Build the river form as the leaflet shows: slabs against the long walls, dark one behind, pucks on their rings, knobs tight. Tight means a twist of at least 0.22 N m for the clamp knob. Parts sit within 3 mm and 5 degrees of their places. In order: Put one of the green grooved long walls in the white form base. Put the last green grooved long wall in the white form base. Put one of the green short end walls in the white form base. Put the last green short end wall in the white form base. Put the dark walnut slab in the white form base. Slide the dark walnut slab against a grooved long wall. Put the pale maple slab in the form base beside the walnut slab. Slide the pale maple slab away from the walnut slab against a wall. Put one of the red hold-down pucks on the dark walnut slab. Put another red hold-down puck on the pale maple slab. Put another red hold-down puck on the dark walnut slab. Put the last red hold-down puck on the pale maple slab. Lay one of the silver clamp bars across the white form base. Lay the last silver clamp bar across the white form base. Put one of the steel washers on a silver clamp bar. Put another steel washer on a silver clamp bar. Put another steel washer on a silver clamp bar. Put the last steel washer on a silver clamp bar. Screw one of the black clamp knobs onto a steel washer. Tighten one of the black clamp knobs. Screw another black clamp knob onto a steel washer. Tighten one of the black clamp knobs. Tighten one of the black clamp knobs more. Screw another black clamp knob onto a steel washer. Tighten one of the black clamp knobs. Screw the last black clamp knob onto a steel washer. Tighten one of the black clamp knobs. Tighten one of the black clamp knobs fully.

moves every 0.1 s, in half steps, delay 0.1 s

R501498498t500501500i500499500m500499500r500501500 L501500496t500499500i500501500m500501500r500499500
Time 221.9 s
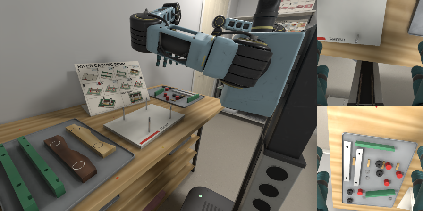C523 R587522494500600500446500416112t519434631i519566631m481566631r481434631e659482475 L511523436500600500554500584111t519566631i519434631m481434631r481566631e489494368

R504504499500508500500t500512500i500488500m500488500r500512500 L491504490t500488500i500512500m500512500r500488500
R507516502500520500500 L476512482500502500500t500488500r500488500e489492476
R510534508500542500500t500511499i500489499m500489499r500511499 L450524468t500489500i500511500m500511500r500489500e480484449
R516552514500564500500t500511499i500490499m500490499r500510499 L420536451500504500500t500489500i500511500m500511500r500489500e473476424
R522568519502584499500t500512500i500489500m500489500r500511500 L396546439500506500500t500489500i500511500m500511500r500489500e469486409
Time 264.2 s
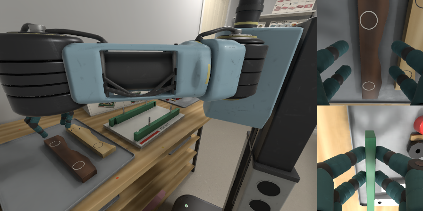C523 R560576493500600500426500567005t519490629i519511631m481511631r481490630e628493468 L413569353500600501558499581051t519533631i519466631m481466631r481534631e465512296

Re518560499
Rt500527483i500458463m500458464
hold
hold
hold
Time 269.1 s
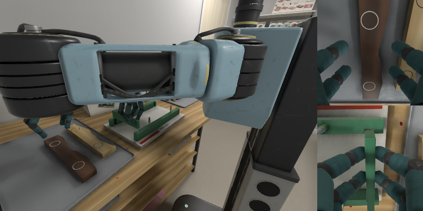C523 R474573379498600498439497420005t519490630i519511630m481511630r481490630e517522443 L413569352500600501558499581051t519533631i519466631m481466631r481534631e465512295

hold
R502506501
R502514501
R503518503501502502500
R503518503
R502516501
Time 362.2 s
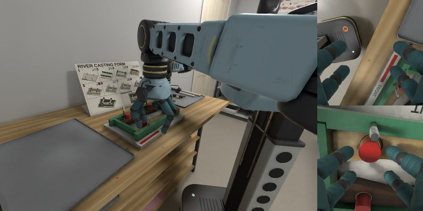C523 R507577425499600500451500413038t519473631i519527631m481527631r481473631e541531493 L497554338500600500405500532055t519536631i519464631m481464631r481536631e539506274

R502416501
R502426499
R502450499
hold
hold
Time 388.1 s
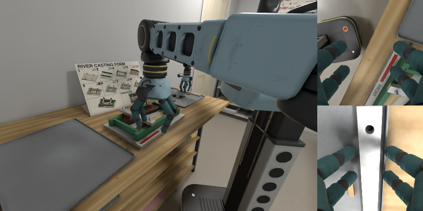C523 R559590547500600500567500574032t518476631i519523631m481523631r481476631e616499510 L497553338500600500405500532055t519536631i519464631m481464631r481536631e539506274

Rt500504500i500496500m500496500r500505500
Rt500504500i500495500m500495500
R501502498500502500500t500504500i500495500r500505500
R501502498t500504500i500495500m500496500r500505500
Rt500505498i500490497m500490497r500510497
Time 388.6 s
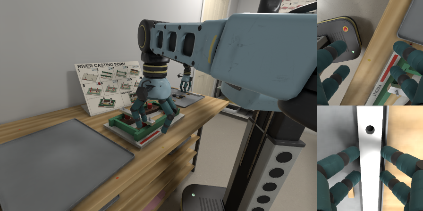C523 R559590547500600500567500574024t518481631i519520631m481520631r481480631e616499510 L497554338500600500405500532055t519536631i519464631m481464631r481536631e538506274

Rt500518492i500471486m500471486r500528486
R501502498t500528484i500457471m500457471r500541472
R501494496t500530483i500455467m500454467r500543468
R499484496t500528484r500542469
R499464496
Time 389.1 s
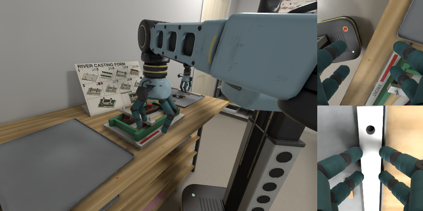C523 R559590547500600500568500574015t518487628i519518630m481518630r481484630e617499510 L497553338500600500405500532055t519536631i519464631m481464631r481536631e538506274

R499450498i500460471m500460471r500537472
R502440499t501527484i500466477m500466476r500540469
R504442499t501529482i500471482m500470480r500542467
R503460497t501529483i500468478m500468476
R501476498
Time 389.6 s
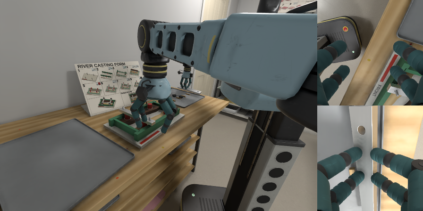C523 R559581547500600500568500574009t518483630i519508626m481509626r481484631e619497508 L497553338500600500405500532055t519536631i519464631m481464631r481536631e539506274

hold
hold
hold
hold
R500498494496500501500
R495500491493500504500
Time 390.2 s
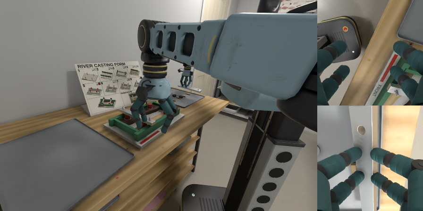C523 R559579547500600500568500574009t518483630i519508625m481509626r481484631e619496508 L497553339500600500405500532055t519536631i519464631m481464631r481536631e538506274

R488504487486498510500
R483508482479498516500
R477510477474500519500
R475512476473500522500
R475512476473500522500
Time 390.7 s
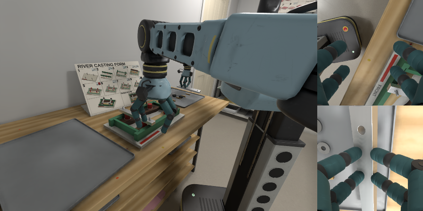C523 R556581544492599488567514573009t518483630i519508625m481509626r481484631e619499509 L497553338500600500405500532055t519536631i519464631m481464631r481536631e539506274

R475512478475500521500
R480510481478500518500
R483510482481500515500
R490516486486500510500
R493524489489500507500
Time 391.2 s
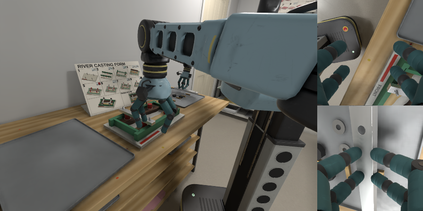C523 R551584540479594473563534569009t518483630i519508625m481509626r481484631e617503510 L497553338500600500405500532055t519536631i519464631m481464631r481536631e539506274

R498530492
R500530494
R501524498
R501518498
hold
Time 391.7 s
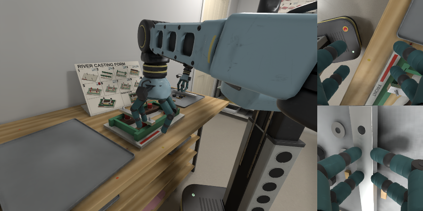C523 R550589539477592470563538568009t518483630i519508625m481509626r481484631e616504511 L497553339500600500405500532055t519536631i519464631m481464631r481536631e539506274

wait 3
R503498497
R501500498i500469478m500468477r500542468
Rt500523489i500477487m500476486r500534478
R501500498t500508497i500496500m500495499r500514493
Rt500498500i500511505m500511504r500497499
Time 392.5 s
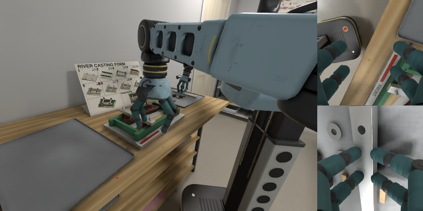C523 R550591539477592470563538568010t518482630i519508626m481509626r481483631e615505512 L497553338500600500405500532055t519536631i519464631m481464631r481536631e539506274

Rt501496501i500514506m500513505r500495500
Rt501495501i500514504m500513504r500494500
R502500499i500509503m500507502r500494501
Ri500510502m500506501r500498500
Rt500495500i500515502m500511501r500495500
